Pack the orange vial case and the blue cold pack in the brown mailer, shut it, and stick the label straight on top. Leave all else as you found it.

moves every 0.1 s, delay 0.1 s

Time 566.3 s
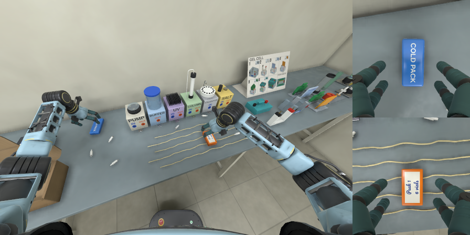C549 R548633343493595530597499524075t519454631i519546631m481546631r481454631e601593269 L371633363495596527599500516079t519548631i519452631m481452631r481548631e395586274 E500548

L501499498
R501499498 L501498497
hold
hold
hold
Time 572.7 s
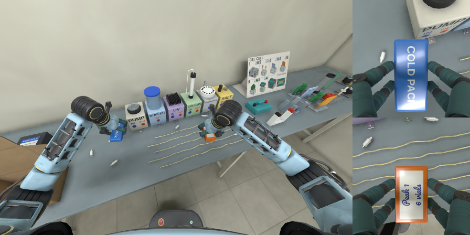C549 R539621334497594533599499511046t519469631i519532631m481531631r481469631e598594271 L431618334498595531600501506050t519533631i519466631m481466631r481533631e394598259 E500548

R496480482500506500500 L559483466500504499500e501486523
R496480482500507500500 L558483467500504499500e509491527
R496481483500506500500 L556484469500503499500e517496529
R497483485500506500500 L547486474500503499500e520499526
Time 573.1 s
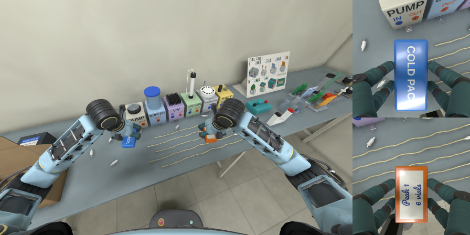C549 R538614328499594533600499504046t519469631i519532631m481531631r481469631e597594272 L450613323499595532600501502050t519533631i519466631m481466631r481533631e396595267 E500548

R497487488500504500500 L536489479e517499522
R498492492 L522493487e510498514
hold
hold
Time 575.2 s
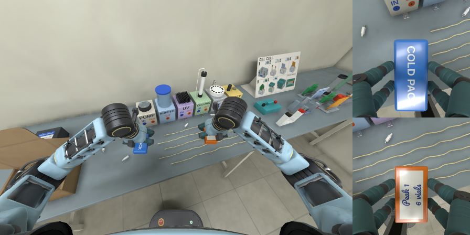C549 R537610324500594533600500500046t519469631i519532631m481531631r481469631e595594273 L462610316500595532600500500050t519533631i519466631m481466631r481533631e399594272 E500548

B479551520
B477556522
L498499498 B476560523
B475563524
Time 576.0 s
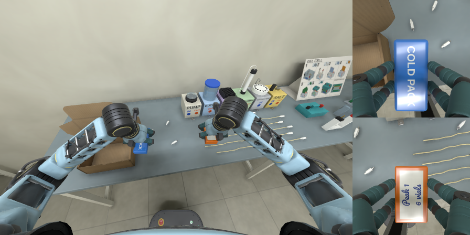C549 R537610324501594533600500500046t519469631i519532631m481531631r481469631e596594273 L462610316500595532600500500050t519533631i519466631m481466631r481533631e400594272 E500548

B473565525
B474563525
B476560524
B478556522
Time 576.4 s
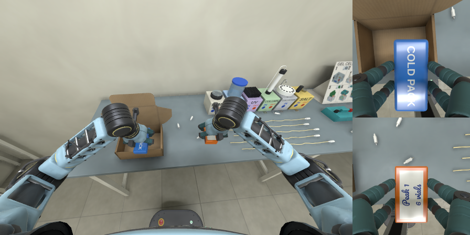C549 R537610324501594533600499500046t519469631i519532631m481531631r481469631e600594273 L462610316501595532600500500050t519533631i519466631m481466631r481533631e404594274 E500548

B479551520
B481546518
B484540515
B487534513
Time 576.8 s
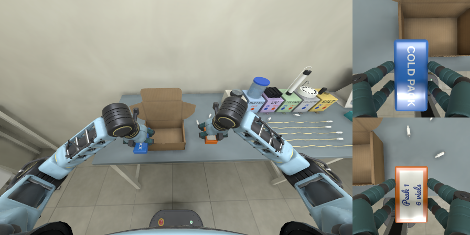C549 R537610325501594533600499500046t519469631i519532631m481531631r481469631e597594273 L462610317501595532600499500050t519533631i519466631m481466631r481533631e401594273 E500548

B490527510
B493519507
B496511504
hold
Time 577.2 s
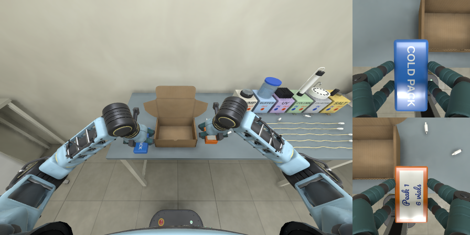C549 R538610325501594533600499500046t519469631i519532631m481531631r481469631e597594273 L463610317501595532600499500050t519533631i519466631m481466631r481533631e402594273 E500548

hold
hold
hold
hold
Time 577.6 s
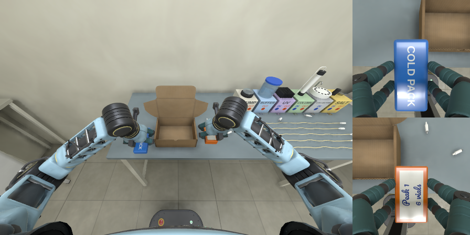C549 R537611324500594533600500500046t519469631i519532631m481531631r481469631e595594273 L462610316500595532600500500050t519533631i519466631m481466631r481533631e399594272 E500548

R489502506 L498499500
R480506515 L499499503
R467510527 L499499506
R457513536 L498500508
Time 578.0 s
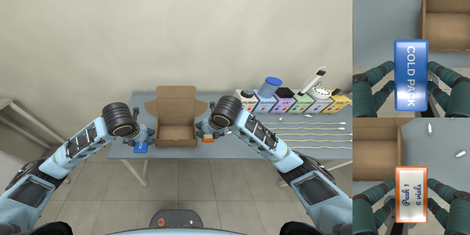C549 R532612329501594533600499499046t519469631i519532631m481531631r481469631e590595277 L462610318500595532600500500050t519533631i519466631m481466631r481533631e400594273 E500548

R450515541500499499500 L498500509
R448517541 L497500509
R453522537 L498500509500500500500
R461528530 L498500509
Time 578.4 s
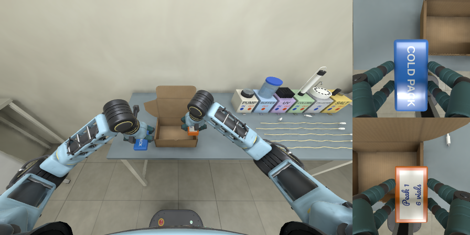C549 R516619343502595532600498500046t519469631i519532631m481531631r481469631e574594286 L461610321500595532600500500050t519533631i519466631m481466631r481533631e401594273 E500548

R474539520e478503504 L499500509
R486548510e489508496 L499499509500500500500
R495553503e497512490 L499499509
R500553500e499514488 L500499509
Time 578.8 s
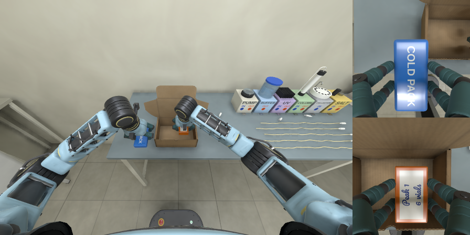C549 R509633348502595532600498500046t519469631i519532631m481531631r481469631e568596286 L460610324500595531600500500050t519533631i519466631m481466631r481533631e401593274 E500548

R501545499e499512490 L499500510499501500500
R501535499 L499500510
R501522498 L498500510
R501512499t500509498i500485497m500486497r500514497 L499499509
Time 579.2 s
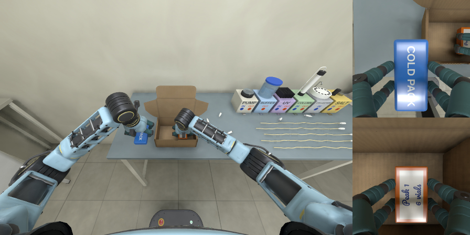C549 R508646349501594533600498500046t519469631i519532631m481531631r481469631e568599283 L460611328501595530600500499050t519533631i519466631m481466631r481533631e402592275 E500548

R501505498t500503499i500495499m500495499r500505499 L499499509
Rt500499500i500501500m500501500r500499500 L499499509
Rt500497500i500503500m500503500r500497500 L498500509
R501498499t500495500i500505500m500505500r500495500 L498500509
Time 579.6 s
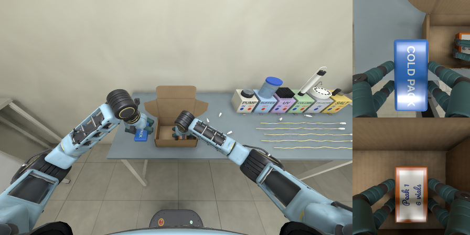C549 R509648348501594533600498500050t519467631i519534631m481533631r481467631e568600282 L459611332501595530600500499050t519533631i519466631m481466631r481533631e402592276 E500548

R501492499t500492500i500507500m500507500r500493500 L499500510500500501500
R501485499t500494500i500505500r500495500 L501500510
R501471499t500497500m500503500 L510502512
R501459499 L521505515500500500500
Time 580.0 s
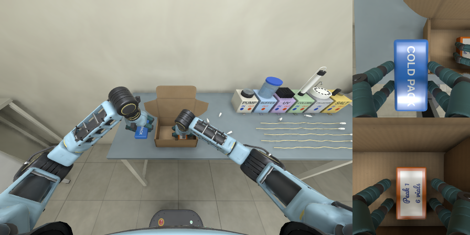C549 R509644348501594533600499500063t519460631i519539631m481539631r481461631e568599283 L460611336500595530600500499050t519533631i519466631m481466631r481533631e404591278 E500548

R503447499501499500500e504485512 L537510519499500500500
R507443497501497501500t500506500i500494500m500494500r500506500e508484512 L551514522
R516447495503492503500t500512500i500488500m500488500r500512500e521487505 L559517523
R524456493504487505500t500512500i500488500m500488500r500512500e533491497 L560520522
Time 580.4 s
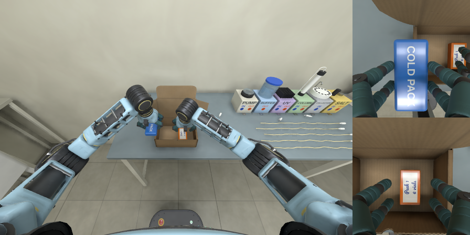C549 R511624348497594535600501506048t519468631i519532631m481532631r481468631e572595286 L476617344500596528600501499050t519533631i519466631m481466631r481533631e417592285 E500548

R532465491506483506500t500512500i500488500m500488500r500512500 L550527517
R535471490507480507500t500501500i500497500m500497500r500503500 L537536511
R535474492508478508500t500506499i500491498m500491498r500509498 L521546505
R532475494508477508500t500501500i500498500m500498500r500502500 L509552502e507512492
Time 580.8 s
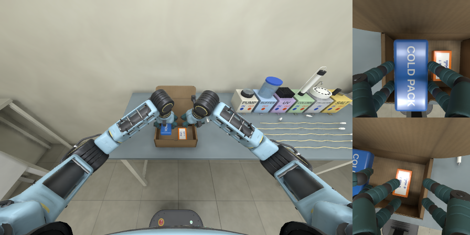C549 R520615345483590540597507525034t519474631i519525631m481525631r481475631e586593280 L487627348499596528600501499050t519533631i519466631m481466631r481533631e428594288 E500548

R529476497508477508500t500506499i500491498m500491498r500509498 L502552500e502512491
R526476499508478508500t500502501i500498501m500499501r500501501 L499547499
R524476501508478509500t500503500i500495499m500495499r500505499 L498536498
R521476503508478509500t500499501i500502501m500501501r500498501 L499525498
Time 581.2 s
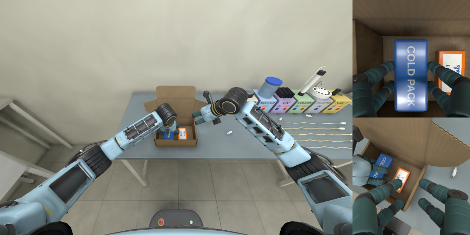C549 R530607345464584541586512550024t519479631i519519630m481520630r481480630e599590272 L488644349500596529600501499050t519533631i519466631m481466631r481533631e429598285 E500548

R518476505508478509500t500500501i500502501 L499514498
R514476507508478508500i500502501m500502501r500498501 L499507498499500500500t500491499i500515498m500514498r500487498
R511476510508478508500 L499502499t500497500i500505500m500505500r500496500
R508476512509477508500t500500499 Lt500501500i500499500m500499500r500501500
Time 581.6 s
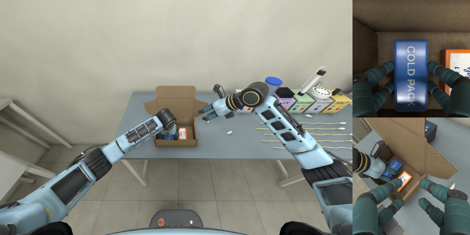C549 R535599348446576537568514572026t519479632i519521631m481520631r481479631e604587269 L488648349500596528600501499051t519533631i519466631m481466631r481534631e429599284 E500548

R505476514509477509500 Lt500503500i500497500m500497500r500503500
R502476516508478509500 L499496499t500505500i500495500m500495500r500505500
R499476518508478509500 L499488499t500508500i500493500m500493500r500507500
R496476520508478508500 L499477499t500506500i500495500m500495500
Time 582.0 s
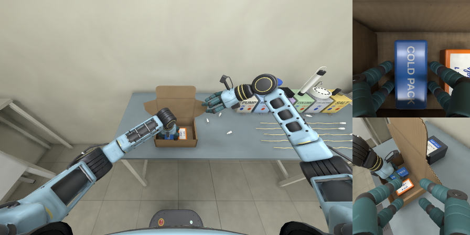C549 R536591353430566527546512588026t519479631i519521631m481521631r481479631e601586274 L488647349499596528600501499061t519539631i519461631m481461631r481538631e429598284 E500548

R492476522509478508500 L499463499t500503500r500503500
R489476524509478508500 L497451498500501500500t500493500i500506500m500506500r500493500
R486476526509478508500 L492443497501503499500t500488500i500512500m500512500r500488500e490484511
R485477526508479508500 L485441495502505499500t500488500i500512500m500512500r500488500e482483509
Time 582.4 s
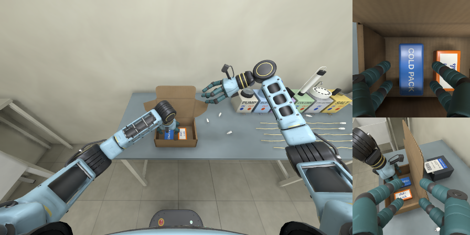C549 R533583361419557513520507598026t519479631i519521631m481521631r481479631e592582285 L487632348500596529600500498055t519535631i519463631m481464631r481536631e427595287 E500548

R485481523507483507500 L471446491503509498500t500488500i500512500m500512500r500488500
R486485517506487505500 L457452487504514497500i500508500
R490490510504492502500 L447458483505517496500t500496499i500507499m500507499r500493499
L443462482505519496500t500496500i500505500m500505500r500495500
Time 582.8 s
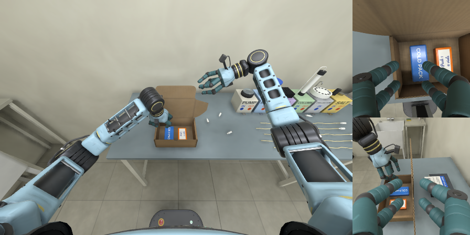C549 R529577368413550501501501600026t519479631i519521631m481521631r481479631e582573294 L476615345508594533599497484033t519524631i519475631m481475631r481525631e414591284 E500548

L449468484505517497500t500496500i500506499m500506499r500494499
L460475487504514498500t500491498i500512496m500512496r500488496
L475484492t500498499i500504499m500504499r500496499
Lt500502501i500498501m500498501r500502501
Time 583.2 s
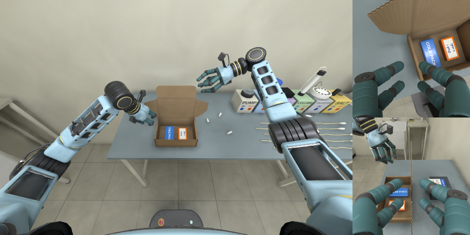C549 R529576368414550501501500600026t519479631i519521631m481521631r481479631e581572295 L462606341517592536594495467017t519517630i519484629m481484629r481516629e400589277 E500548

hold
Lt500502501
hold
L500499498500501500500
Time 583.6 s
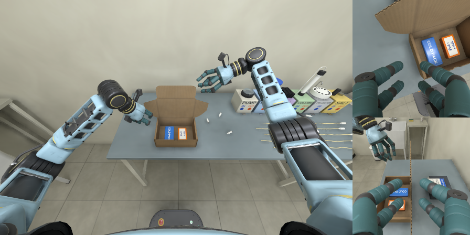C549 R529577368414550501501500600026t519479631i519521631m481521631r481479631e581572295 L461605341517592535594495467025t519521631i519479631m481480631r481520631e399588277 E500548

Lr500501500
hold
L500500499
R496502499t500504500i500496500m500496500r500504500
R489506498
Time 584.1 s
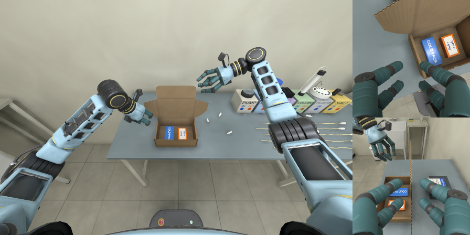C549 R528577368414550501501500600024t519479631i519520631m481520631r481480631e581572295 L461605341517592535594495466025t519521631i519479631m481479631r481521631e399588277 E500548

R481512498t500501500i500496499m500496499r500504499
R474516498t500506498i500488496m500488496r500511496
R472517498t500504500i500495500m500495500r500505500
R475514498t500503501
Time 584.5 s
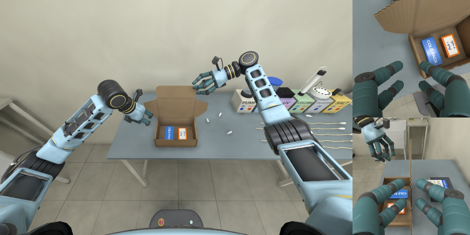C549 R521581368414551501501500600010t519485630i519511629m481511629r481488629e578575295 L461605341517592535594495466025t519521631i519479631m481479631r481521631e399588277 E500548

R483510498t500502502i500499502m500499502r500501502
R490505498t500504501i500497501m500497501r500503501
Rt500505500i500496500m500496500r500504500
Rt500506500i500495500m500495500r500505500
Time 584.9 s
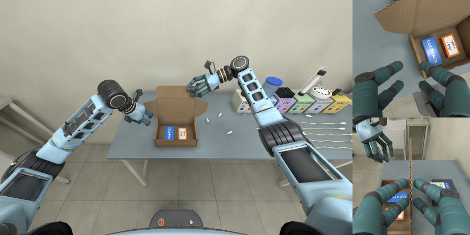C549 R516584368414551501501500600003t519490631i519509631m481509631r481490631e576577295 L461605341517592535594495466025t519521631i519479631m481479631r481521631e399588277 E500548

R500500498501500501500t500506500i500495500m500495500r500505500
R500500497503500501500i500497500m500499500r500501500
R500500494508500500500t500506496i500491495m500491495r500509495
R500501491513500500500t500511493i500482489m500482489r500518490
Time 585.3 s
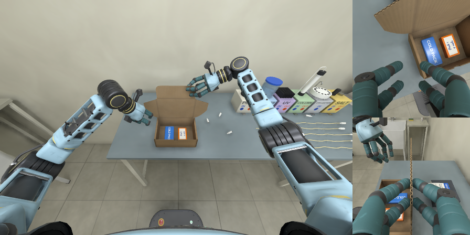C549 R516584368413550502501497600000t519493632i519508632m481508631r481492631e577578294 L461605341517592535594495466025t519521631i519479631m481479631r481521631e399588277 E500548

R500501487519500500500t500514491i500476485m500476486r500523486
R501501485522500500500m500478487
R501502484524500500500t500513493m500479488
R500503484525500500500i500478487
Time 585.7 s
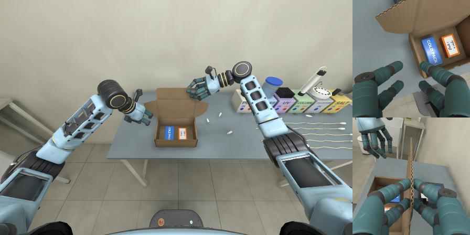C549 R516585364414549514501474596000t519494630i519507631m481506630r481492631e584586288 L461605341517592535594495466025t519521631i519479631m481479631r481521631e399588277 E500548

R501504485525499500500r500522487e518520476
R501505486526499500500
R501506486526499500500
R500507487526499500500
